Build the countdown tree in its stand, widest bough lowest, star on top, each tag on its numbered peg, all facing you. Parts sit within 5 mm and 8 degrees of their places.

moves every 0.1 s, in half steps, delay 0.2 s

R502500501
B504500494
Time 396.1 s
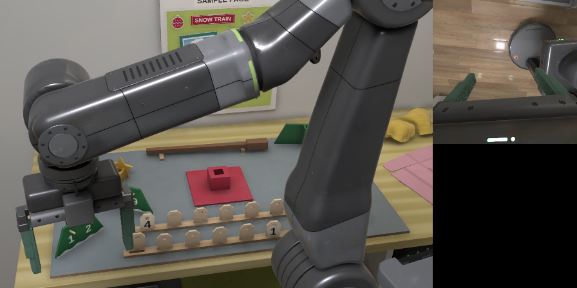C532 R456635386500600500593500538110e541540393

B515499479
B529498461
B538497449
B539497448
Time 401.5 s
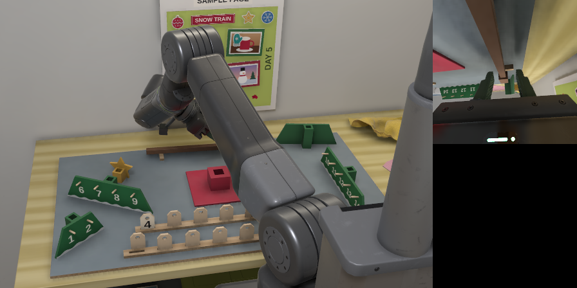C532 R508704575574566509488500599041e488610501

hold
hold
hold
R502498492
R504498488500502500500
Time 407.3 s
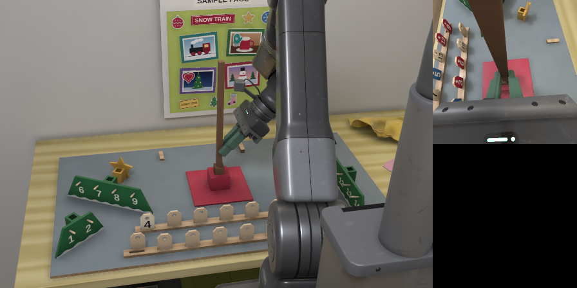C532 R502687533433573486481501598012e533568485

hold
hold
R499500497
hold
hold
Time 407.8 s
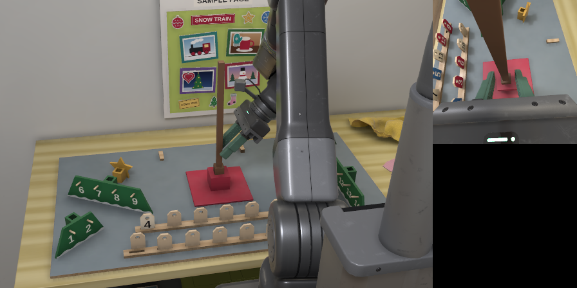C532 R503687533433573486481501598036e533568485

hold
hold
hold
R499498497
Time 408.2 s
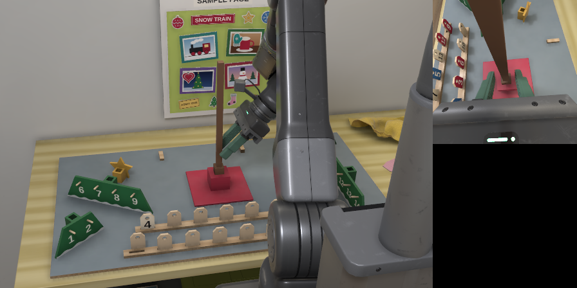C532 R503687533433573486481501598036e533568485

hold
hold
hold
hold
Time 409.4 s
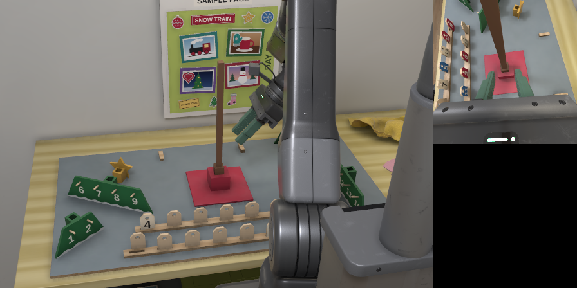C532 R513677535437577491488501599036e537563478

R600510541490564448500
R604514538486566448500
R603516536479568449500
R603518531472568453500
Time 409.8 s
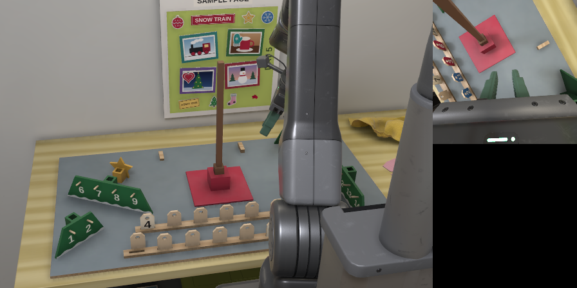C532 R532677543465593508529503596026e537558472

R602522529466568456500
R600524523460568460500
R597528517454566466500
R587532510455562473500
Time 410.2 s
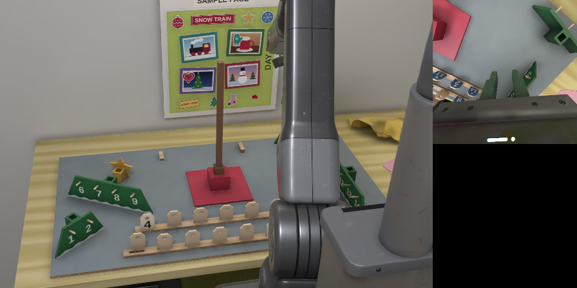C532 R554681550501600496572502569026e536565482

R564534501463550479500
R540532491473536487500
R519530485485520495500
R508528484494510499500
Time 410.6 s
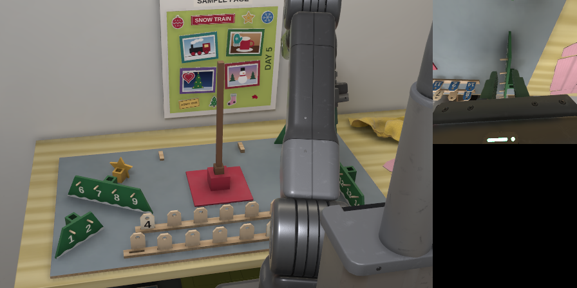C532 R572688553511592462595501531026e543585500

R502518487
R500510491
hold
hold
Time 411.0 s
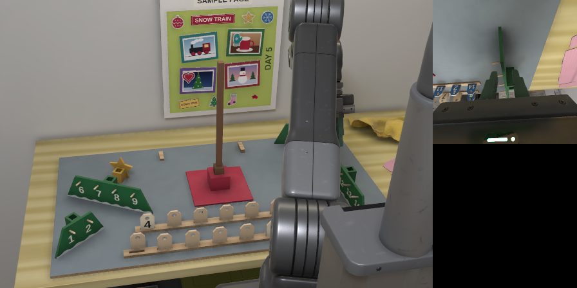C532 R575694550509588454598501520026e546591504

hold
hold
R499510493
R498522486
R500534478499498497500
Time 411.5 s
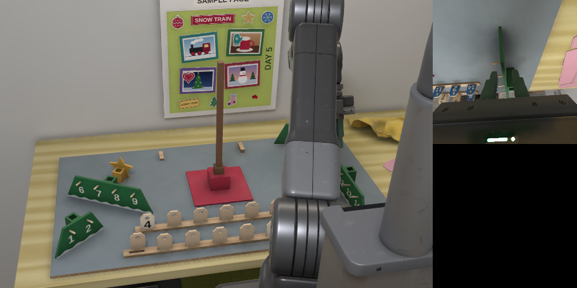C532 R575694550509588454598501521026e546591503

R502540474
R502534479500500500500
R503522486
hold
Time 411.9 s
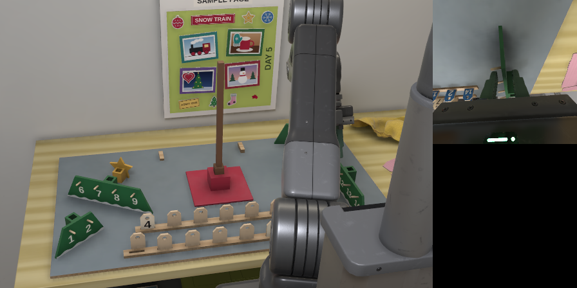C532 R575701546511588454598500522026e545592504

hold
hold
R496498498500500500474
R499500497
R499500497
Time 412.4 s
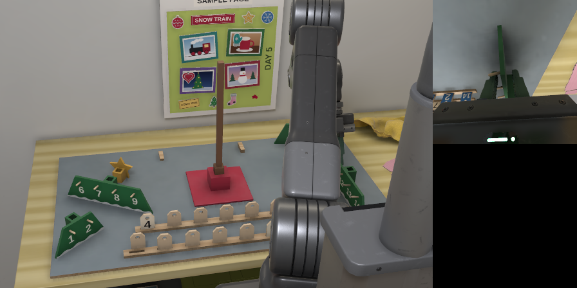C532 R576704545510588454598500521026e546593505

hold
hold
hold
hold
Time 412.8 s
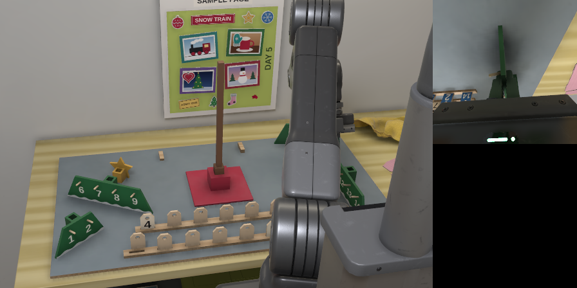C532 R576704545510588454598500521005e546593505

hold
R499480497
R499460497
R496436494500494500500
R492420489500488500500
R479408479500476500500
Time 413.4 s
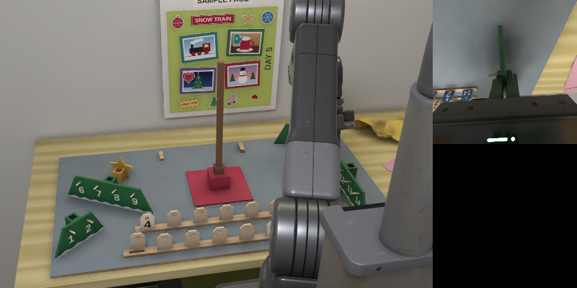C532 R576700545510588454598500521005e546591503

R468406470500466500500
R455408464498462499500
R447414462498462499500
R438418462500462500500
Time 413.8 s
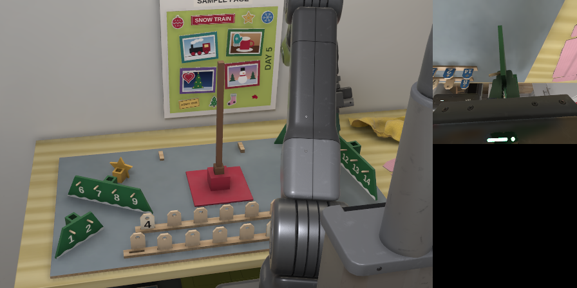C532 R573685542516589456594500534005e541577493

R434418462500460500500
R431422463500460500500
R430426465498462499500
R425428467498462499500
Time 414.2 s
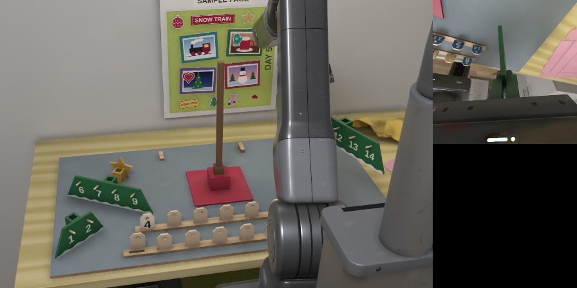C532 R559664533529589464578500563005e531562478

R421430470500460500500
R419434471500462500500
R417436474500462500500
R415438478499462502500
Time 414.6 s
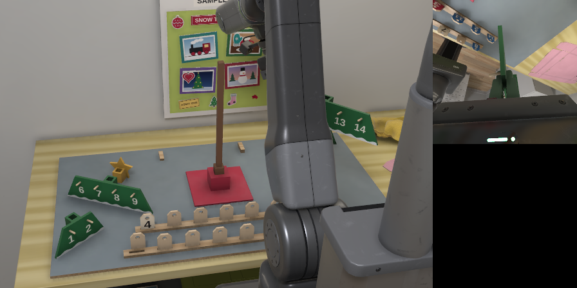C532 R545651527538588472559500581005e524553461

R412440479499462502500
R409444481500460500500
R408446483500460500500
R406446487500462500500
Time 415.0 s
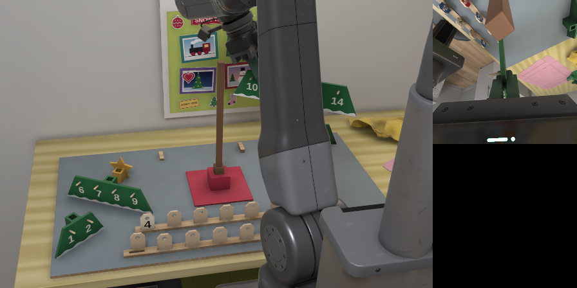C532 R527637522544588484534500594005e519548448

R405448488500462500500
R409454490500464500500
R419458493500468500500
R442468496499476502500
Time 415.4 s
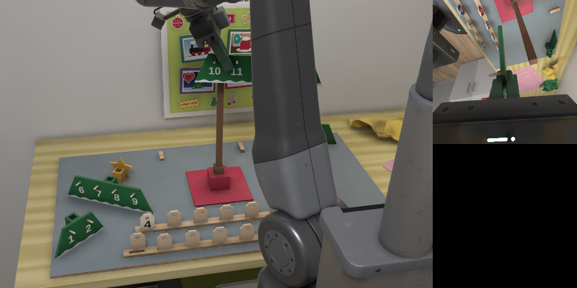C532 R504624519547588500501500600005e515546440

R463478497499484502500
R481488497500492500500
R492494498500496500500
R499496497500498500500
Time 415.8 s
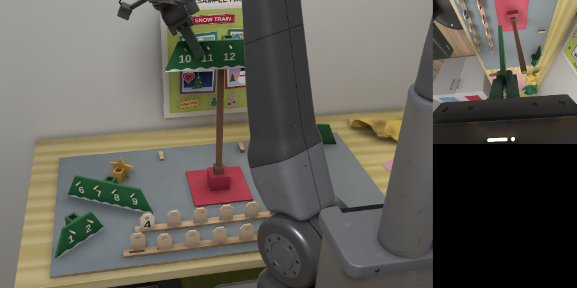C532 R490617518546588508482500598005e512546438

hold
hold
R503500499
hold
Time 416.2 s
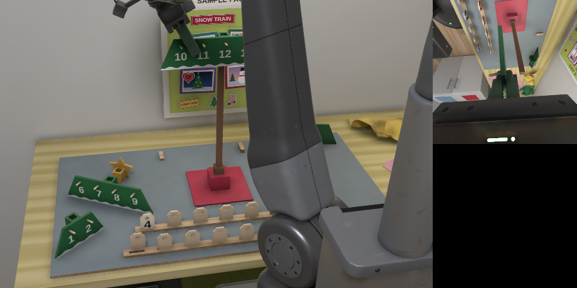C532 R489617518546588509480500598005e512546438

hold
hold
R504500500
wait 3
R500500513
R497502528
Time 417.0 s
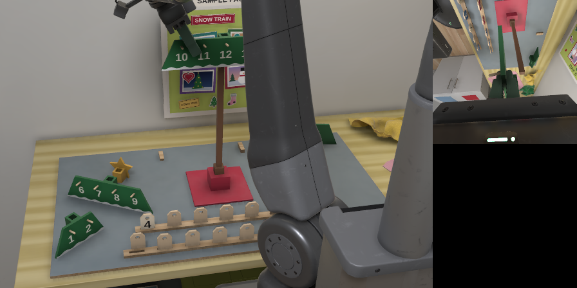C532 R489617519546588509480500598005e512546438

R496506534
R496506530
R498508517
R502510505
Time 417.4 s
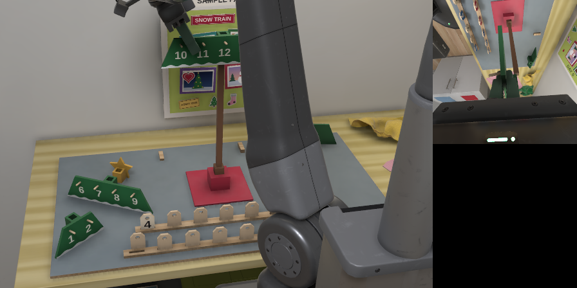C532 R488618524546588509480500598005e509548442

R503512499
R502516496
R502536496
R501556498
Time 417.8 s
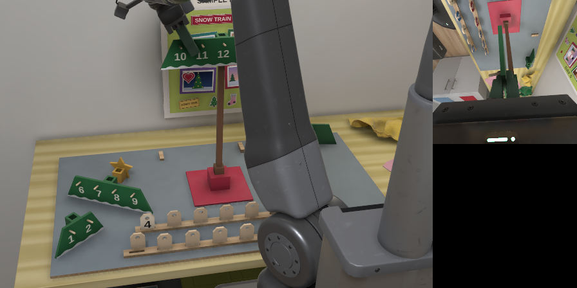C532 R488620526546588509480500598005e508549444

R501572498
R501580498
R504582497
R503582499
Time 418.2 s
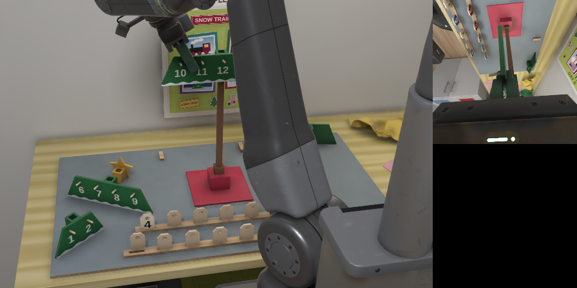C532 R488632526546588509480500598005e506550446

R501582498
R501582498
R501582498
R502582496
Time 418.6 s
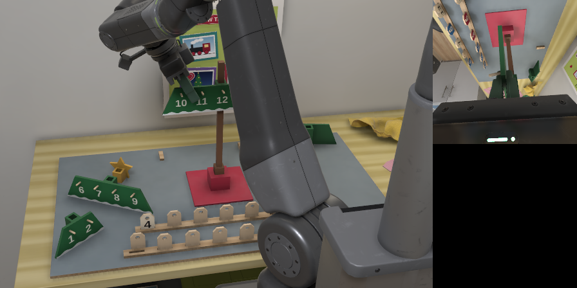C532 R488650526546588509480500598005e502553451

R502582496
R501582498
R501582498
R501578498
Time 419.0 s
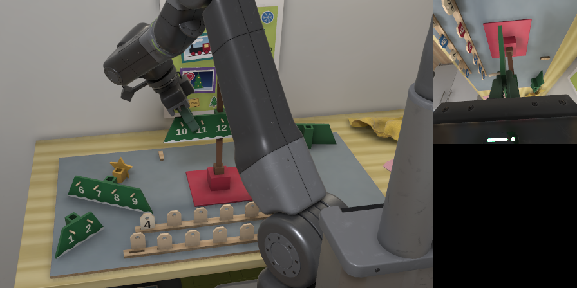C532 R488668526546588509480500598005e496559458

R504560497
R504542497
R501524498
R501512498
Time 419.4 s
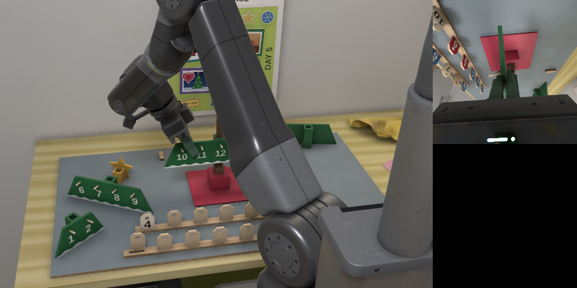C532 R488685526546588509480500598005e490566465

R503504499
hold
R503500499
hold
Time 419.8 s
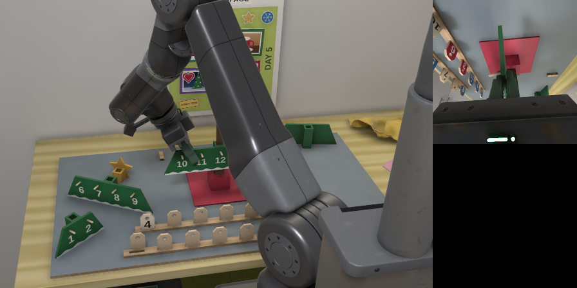C532 R488688526546588510480500598005e488568466

R503500499500500500516
hold
hold
hold
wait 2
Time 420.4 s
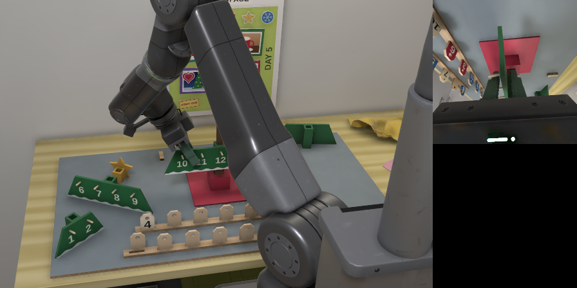C532 R488689526547588509480500598021e488568467

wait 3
R493482496
R483464494499500502500
R473448491499492506500
R466442487497482510500
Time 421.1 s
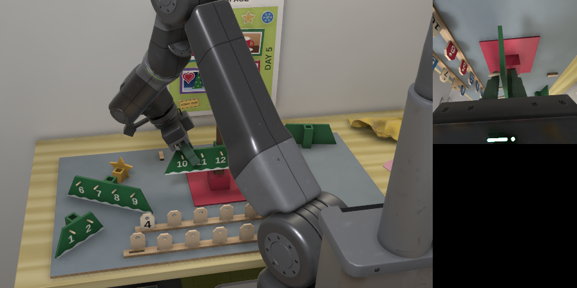C532 R487687526546588509480500598021e488567466

R462448474494464517500
R461464458489448526521
R465488436482436531500
R471512419477428533500
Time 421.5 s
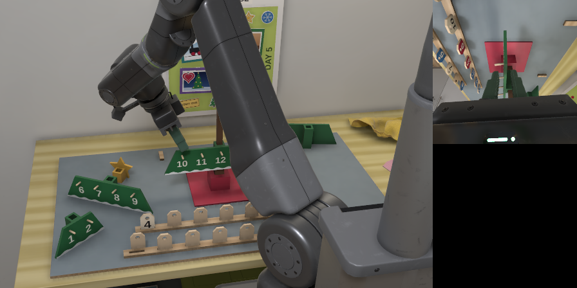C532 R480676523538592513466501594021e492560457

R478532411471426530500
R484540411469426527500
R491546415465428521500
R497550416462428517500
